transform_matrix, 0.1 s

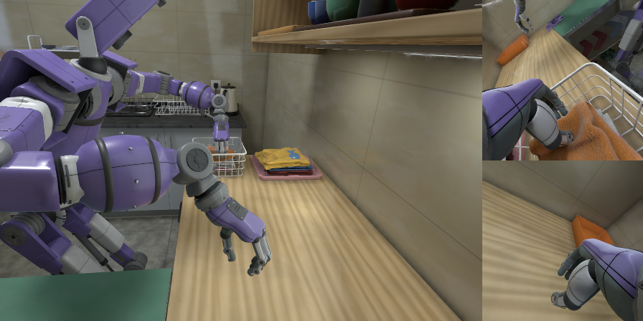R 492 -385 133, 0 0 -100, 94 -34 0, 31, tips 15 24 124, 21 70 125, 4 71 125, -12 70 122. L 424 311 84, 0 6 -100, -9 99 6, 29, tips 15 -25 124, 21 -68 125, 4 -69 125, -12 -66 122. Base. Camera 451 -824 528, 6 92 -38, 100 -5 4
right matrix: 0.338 0.941 -0.001 0.492 0.941 -0.338 0.000 -0.385 0.000 -0.001 -1.000 0.133; gripper: 0.031; thumb: 0.015 0.024 0.124; index: 0.021 0.070 0.125; middle: 0.004 0.071 0.125; ring: -0.012 0.070 0.122
left matrix: -0.996 -0.094 -0.004 0.424 -0.094 0.994 0.060 0.311 -0.002 0.060 -0.998 0.084; gripper: 0.029; thumb: 0.015 -0.025 0.124; index: 0.021 -0.068 0.125; middle: 0.004 -0.069 0.125; ring: -0.012 -0.066 0.122
base: 0.000 0.000 0.000

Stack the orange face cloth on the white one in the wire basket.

right index: 0.021 0.070 0.126; ring: -0.012 0.071 0.121
left gripper: 0.031; thumb: 0.015 -0.024 0.124; index: 0.021 -0.069 0.125; ring: -0.013 -0.069 0.122
